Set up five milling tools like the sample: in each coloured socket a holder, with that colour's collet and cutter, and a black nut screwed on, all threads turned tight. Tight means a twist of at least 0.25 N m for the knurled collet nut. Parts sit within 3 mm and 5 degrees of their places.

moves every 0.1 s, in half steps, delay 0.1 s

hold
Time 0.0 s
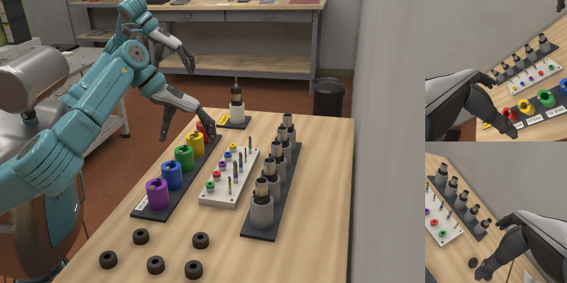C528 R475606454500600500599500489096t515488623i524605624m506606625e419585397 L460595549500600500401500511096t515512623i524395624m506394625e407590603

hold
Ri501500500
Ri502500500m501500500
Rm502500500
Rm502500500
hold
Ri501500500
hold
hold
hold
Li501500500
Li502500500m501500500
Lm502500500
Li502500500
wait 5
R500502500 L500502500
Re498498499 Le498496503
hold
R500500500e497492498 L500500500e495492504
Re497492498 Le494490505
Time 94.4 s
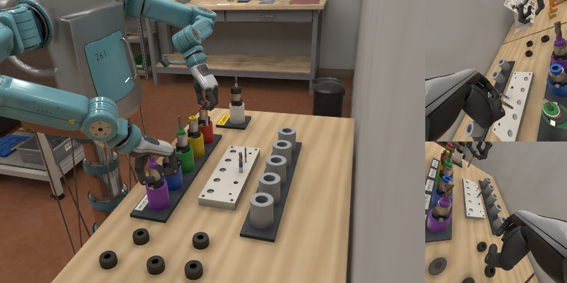C528 R459625438500600500590500544013t517528606i517566608m506544574e375546413 L486619525500600500441500580000t518465606i519446607m507455563e483571617

L500500500
hold
R502500501t500499500 L499502502
R511502512500502500500 L494502513
R521506529500504500500 L485500526
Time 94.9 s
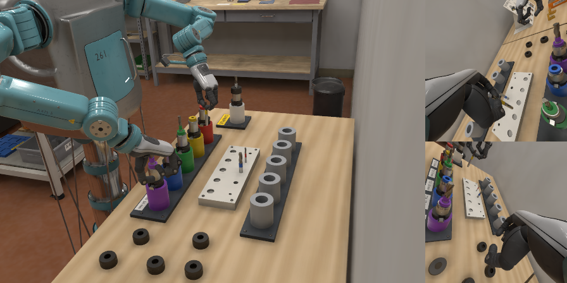C528 R460626439500600500590500544013t517527606i517566608m506544574e376546413 L485619526500600500441500581000t518465606i519446607m507455563e483572618

R535512551500506500500 L474500545
R548516568500508500500 L467502562
R557518579500510500500 L462502569
R563520585498512499500 L462502566
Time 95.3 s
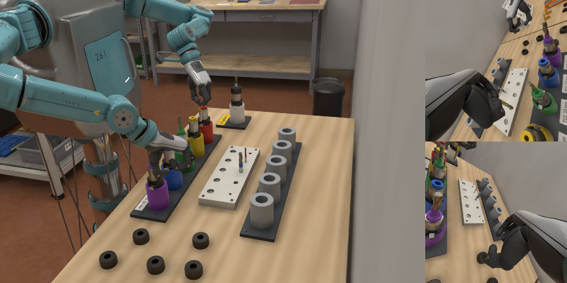C528 R469629452500600500592500539014t517527606i517566608m506544574e390547415 L479619537500600499441500581000t518465606i519446607m507455563e479572630

R563520588500512500500 L469502552
R566520587501512498500 L479502537
R566520587501512498500 L488502521
R564522586500512500500e585536549 L494502513e499492509
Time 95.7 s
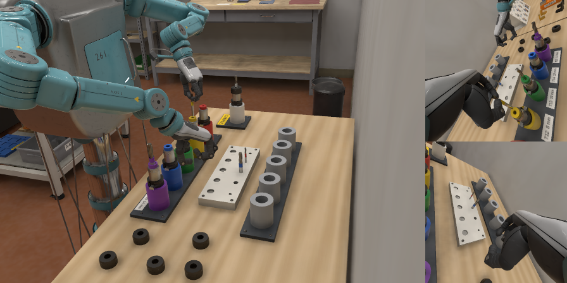C528 R485634474500600500595500530014t517527606i517566608m506544574e409555422 L473620546500600500441500581000t518465606i519446607m507455563e475571638

R564520586498512499500e583534555 L495502507
R566518587499512497500e579532562 L499504502
R563520588501512498500 L500508500
R564520586500512500500 L500510500
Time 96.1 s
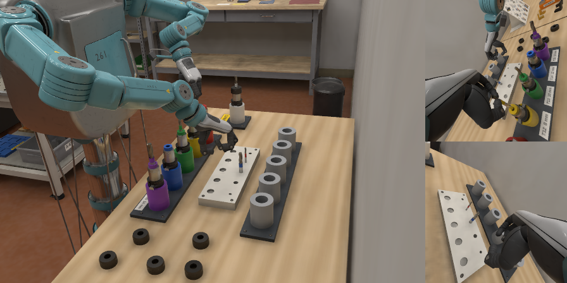C528 R497637490500600500597500522014t517527606i517566608m506544574e426562435 L473621547500600500441500581000t518465606i519446607m507455563e475571638

R561524584498512499500 L500512500
R557528579499510497500 L500514500
R542542559501506498500
R526554533500504500500e520532555
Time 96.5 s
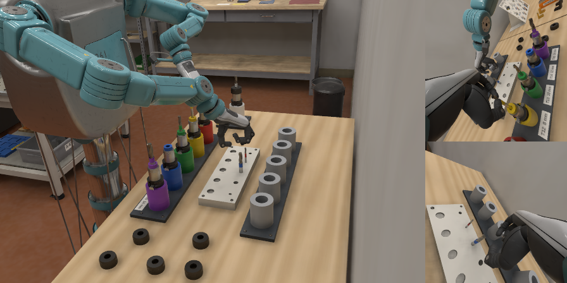C528 R509646507500600500599500515014t517527606i517567608m506544574e437569452 L473623547500600500441500581000t518465606i519446607m507455563e475572638

R511556512e508528537
R503548502e500526522
R501534498e496520512
R498520499e498512506
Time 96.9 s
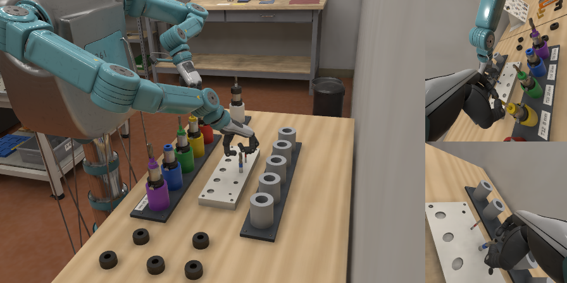C528 R510654508500600500599500515014t517527606i517566608m506544574e438575458 L473623547500600500441500581000t518465606i519446607m507455563e475572638

hold
hold
R501500498
hold
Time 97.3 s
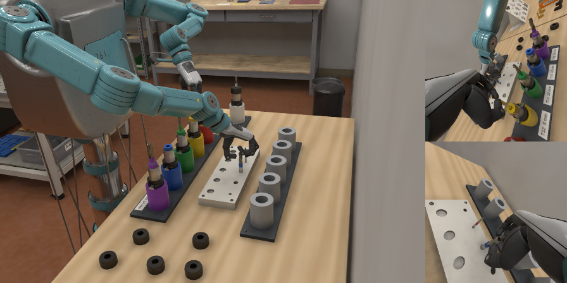C528 R510655508500600500599500515014t517527606i517567608m506544574e437575459 L473623547500600500441500581000t518465606i519446607m507455563e475572638

Rt500503500i500497500 L500502500
R500502500t501505500i501495500 L501510503
R500504500 L499520504
Rt500503500i500495500 L499526504
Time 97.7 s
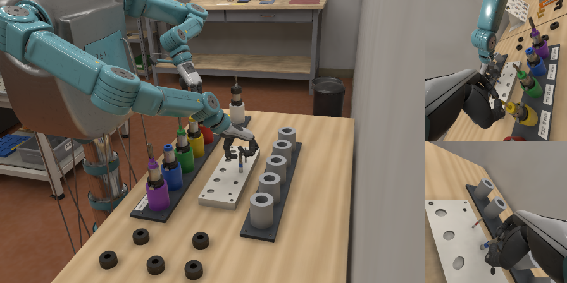C528 R510655508500600500599500515008t518531606i518563608m506544574e437575459 L473625547500600500441500581000t518465606i519446607m507455563e474573639

Rt500502500i500495500 L501526503
Rt500502500i501495500 L500520500
Rt500502500i501495500 L500512500
Rt500503500i501495500 L500506500t500499500i500501500
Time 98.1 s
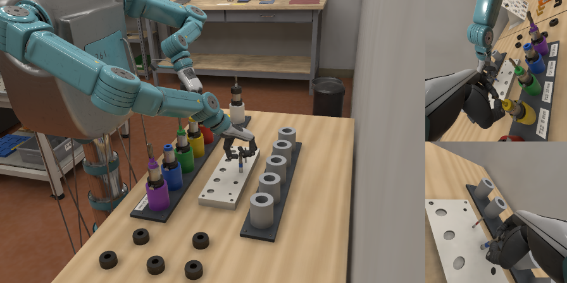C528 R510655508500600500599500515003t518533607i519557608m506544574e437575459 L473629547500600500441500581000t518465606i519446607m507455563e473575639

Rt500500499i500499499 Lt500501500i500499500
Rt500502498i500498498m500500497 Lt500502500
Rt501504497i501496497 Lt500502500i500498499
Rm500500497 Lt500503500i500497500
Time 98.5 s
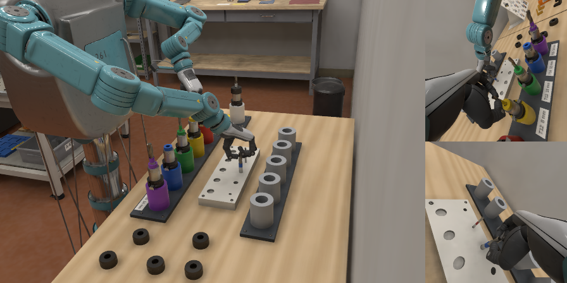C528 R510655508500600500599500515002t518534606i519557608m506544572e437575459 L473630547500600500441500581002t518467606i519444607m507455563e473575639

R500500500t501505498i501495497m500500497 Lt500505500i499493500m500500502
Rt500504498m500500497 Lt500504500m500501506
Rm500500497 Lt500501500i499495500m500502507
Rm500500497 Lt500498500m500501507
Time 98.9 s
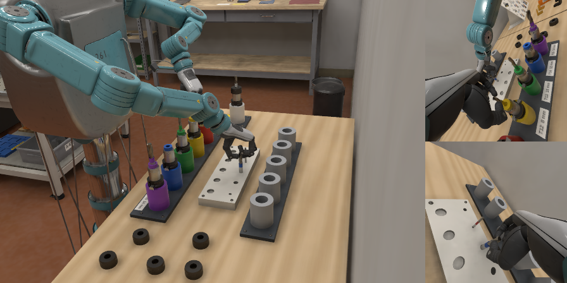C528 R510655508500600500599500515001t518534606i519557608m507544569e437575459 L473630547500600500441500581009t518471606i518438607m507457568e473575639

Lt500498500m500500506
Rm500500497 L500498500
R500498500 L500494500t500501500i500499500
R500494500m500500497 L500480500t500501500
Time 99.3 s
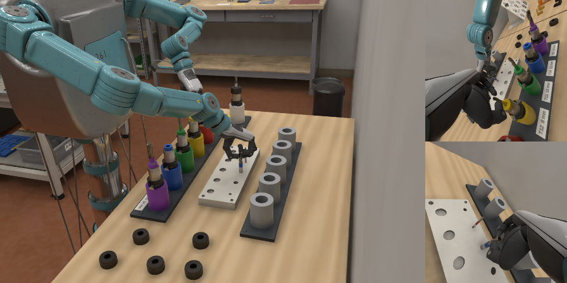C528 R510655508500600500599500515001t518534606i519557608m507544565e437575459 L473629547500600500441500581008t518469606i518437608m507457573e473575639

R500488500 L500464500
R498478499 L501448498
R496464499m500501499 L506440495m499500501
R485444494 L522458486501498498500
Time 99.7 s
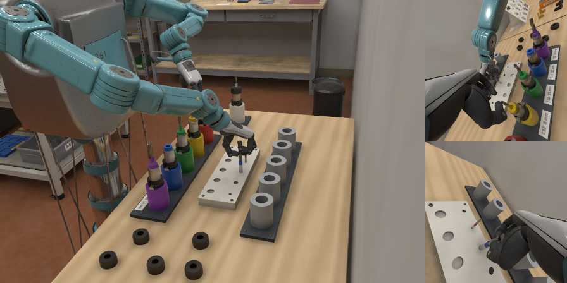C528 R509651508500600500599500515002t518534606i519557608m507544563e437573457 L474619547500600500441500581009t518470606i518436608m507457574e475570639

R468430487500496500500 L542486475500496500500e518484474
R447424478500492500500 L560518463502494501500
R431426474500492500500e465450427 L571542457500492500500
R421430470499492502500e458448427 L575558455500492500500
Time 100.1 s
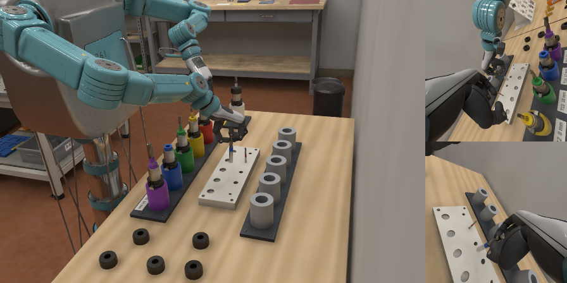C528 R499636504501600500598499519002t518534606i519557608m507545563e432564443 L485621540500600500438499578009t518470606i518436608m506457574e479570632

R420432471501490503500e454452434 L577564456500492500500
R425436472501490503500e449456437 L578566454498492499500
R431440474499490502500e451460449 L576566453499492497500
R444452478499492502500e459468461 L575568455499492497500
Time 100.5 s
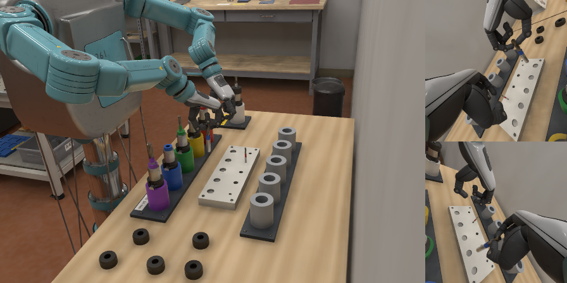C528 R482621497501600500596499526002t518534606i519557608m507545563e422555431 L504636529499600501433499574009t518470606i518436608m506457574e481575621

R460466484e469476474 L571570457498494499500
R474480492501498503500 L556578468498494499500
R486488495 L536580479
R496494499500498500500 L516570491
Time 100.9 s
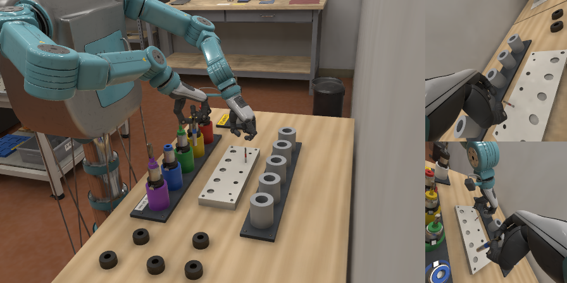C528 R477617495500600500596500528002t518534606i519557608m507545563e417552427 L514650523499600500430499572009t518470606i518436608m506457574e480581609

L504554498
R500500500 L502536501
L499520502
L500508500
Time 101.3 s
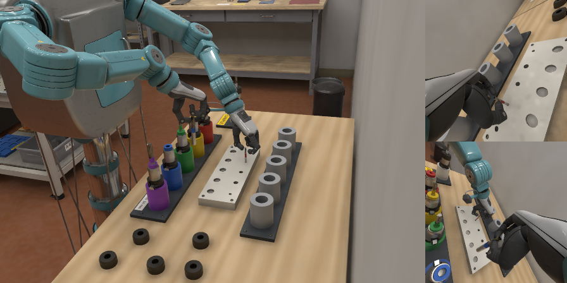C528 R477617495500600500596500528002t518534606i519557608m507545563e417552426 L514659523500600500430500572009t518470606i518436608m506457574e477585606

hold
hold
hold
R483500503 L500502500t500495500i500505500
R463500508
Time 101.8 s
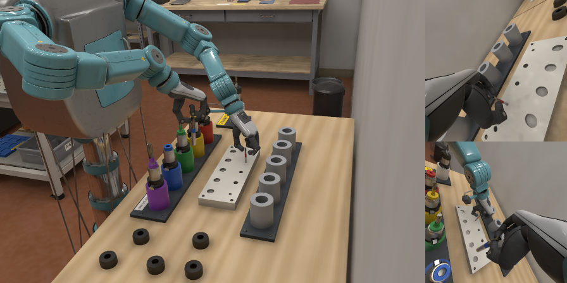C528 R477617495500600500596500528002t518534606i519557608m507545563e417552426 L515659523500600500430500572009t518470606i518436608m506457574e477585606

R441502515 L498502499i500505500
R427502517 Li501505500
R432502514e481508489 Lt500499500i501505500
R449502511e489504495 Lt500499500i501505500
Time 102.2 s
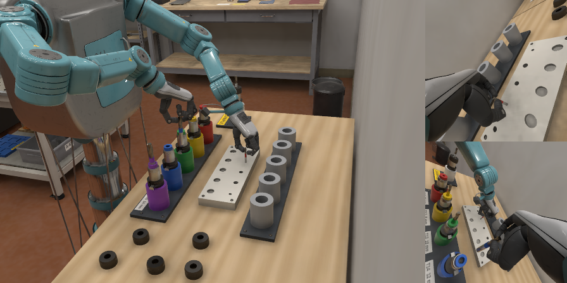C528 R462617498501600500596499528002t518534606i519557608m507545563e412555424 L514659523500600500430500572000t518465606i519443608m506457574e477586606

R468502507 Lt500498500i500505500
R482502505 Lt500497500i500505500
R492502502 Lt500501500i500501500
R497504501 L500498500t500499499i500502498m500500499
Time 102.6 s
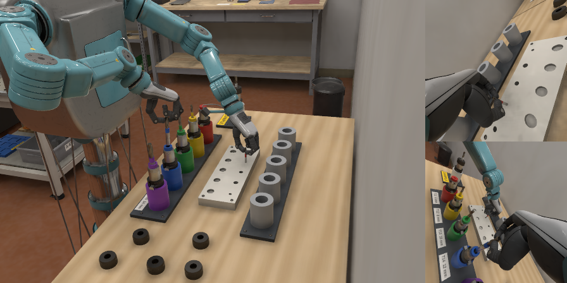C528 R458617499501600500596500528002t518534606i519557608m507545563e411555423 L515659523500600500430500572000t518464607i519446609m506457574e477586606

R500508500 L500494500t501497497i501504496m500500497
R502510501 L500490500t501495497
R500512500 L500480500t501495498i501505498m500500497
R500512500 L499466502t500496499i501504499m500500497
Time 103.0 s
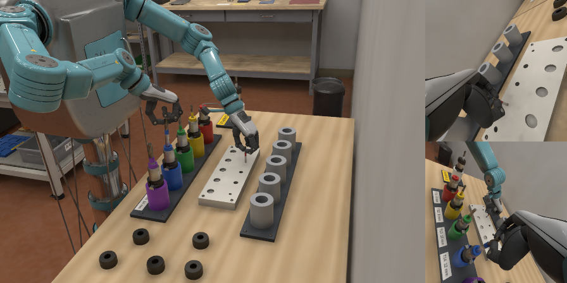C528 R458620499500600500596500528002t518534606i519557608m507545563e411557424 L515657523500600500430500572000t518464606i519447607m506457571e478585607

R500508500 L489446509500504500500t500498499i500503499m500500497e516472526
L479432520500508500500i500502499m500500497
L463426533502514501500
L450426543502520501500i500503498m500499498
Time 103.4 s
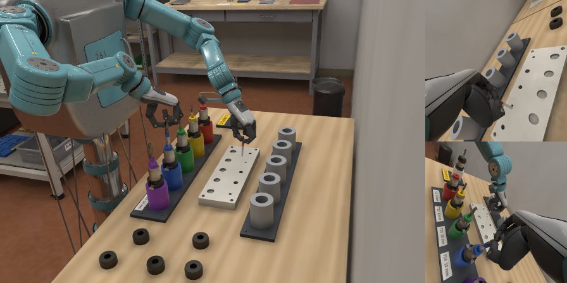C528 R458621499500600500596500528002t518534606i519557608m507545563e411558424 L511646526501600500433500574000t518464606i519447608m506457568e480578615

L444428549502522501500t500497499m500499498
L444428549499522502500i501503498m500499498
L447434548499522502500t501496499i501504498m500500497
L452440545502520501500t501495498e496454555
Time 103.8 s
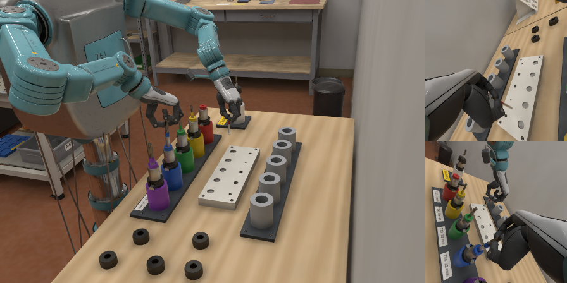C528 R458621499500600500596500528002t518534606i519557608m507545563e411558424 L500630536501600500445501584000t517464606i519447608m506455566e480570630

L462454534502516501500m500500498
R500500500 L472468522501512503500i501505497
L484480513501508503500
L493488507
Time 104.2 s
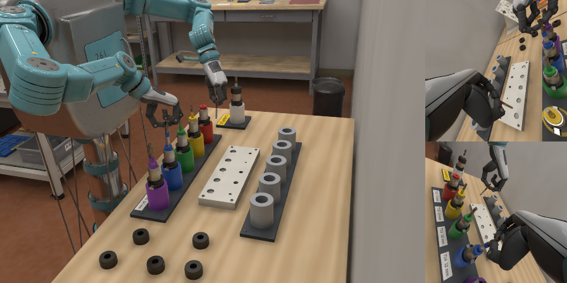C528 R458621499500600500596500528002t518534606i519557608m507545563e411558424 L492621542500600500455500589000t518464606i520447608m506455563e479564637

L496494502
Lt500497499i500503498
L500500500t500498500m500500502
Lt500498499m500500503
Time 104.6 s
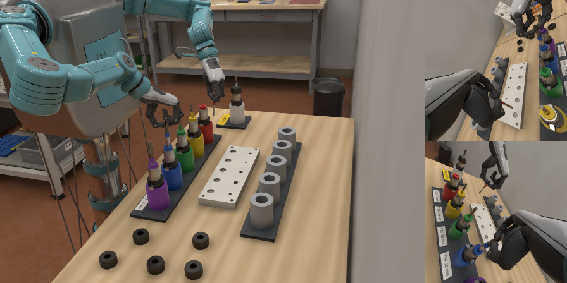C528 R458621499500600500596500528002t518534606i519557608m507545563e411558424 L492620543500600500455500589000t518464606i519447608m506455563e479564637

R500500500 L501500503i500503499
R497510501 L494500515m500500502
R494520498 L488500531
R493524500 L480502554
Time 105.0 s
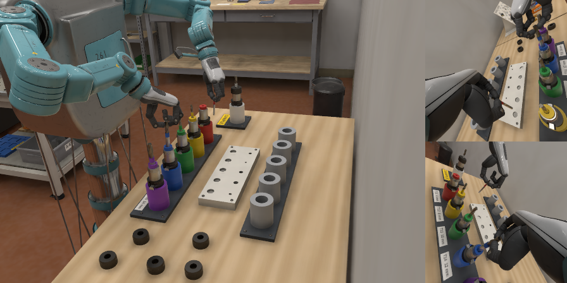C528 R457623499500600500596500528002t518534606i519557608m507545563e411559424 L491620546500600500455500589000t517464606i519447608m506456566e477564640

R496524499 L473502574i501503498
R499520502 L469502586t501497499
R500514500t500502499i501495498 L469502583
Rt500501500i500498500 L476502566t500496499i500504498m500500499
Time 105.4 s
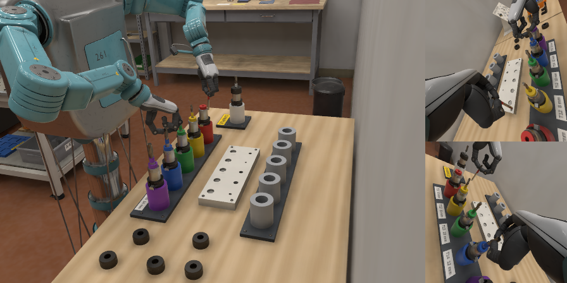C528 R457627499500600500596500528002t518534606i519557608m507545563e410562424 L486621560500600500455500589000t518464606i519447608m506456567e466560656

Rt500499500i500501500 L482502546t500496498i500504497m500500498
R500498500t500499500 L489502529
R500496500t500498500i500502499 L494502515t501495498i501505497m500499498
R500484500t500497501i500503500 L498502506m500499498
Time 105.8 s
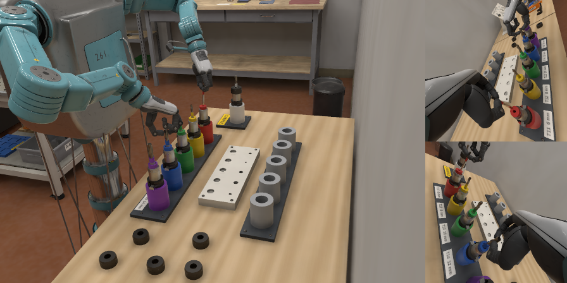C528 R457627499500600500596500528004t518533606i519558608m507545563e410562424 L482621569500600500455500589000t517464606i519447608m506456565e460557661

R500470500t500494501i499507500m500500502e505476496 L499504502
R501456498t500496500m500499506 L500508500t501498499i501503498m500501501
R500450500t500499499i499504500m500498507 L500512500m500501502
R502456501m500499507 L500514500m500501503
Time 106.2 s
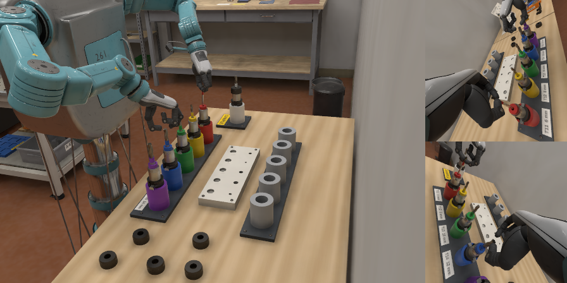C528 R457620499500600500596500528012t518528607i518564608m507544567e411556423 L482622570500600500455500589000t518464606i519447608m506455564e460557661

R504470501m500500505 L500512500t500498499
R504488501m500500504 L500508500
R504502501t499500500 Lt500497499m500500501
hold
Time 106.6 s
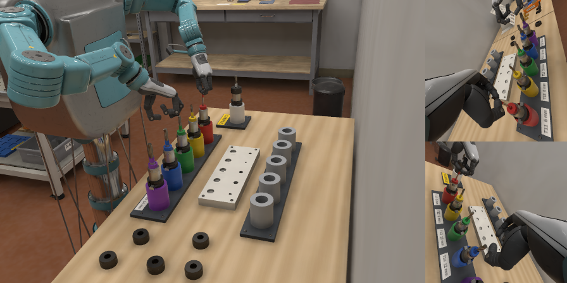C528 R457615499500600500596500528011t518529606i518565608m507543573e412554423 L482624570500600500455500589000t518464606i519447608m506456566e460558661

hold
hold
L499510504
L497520508m500500499
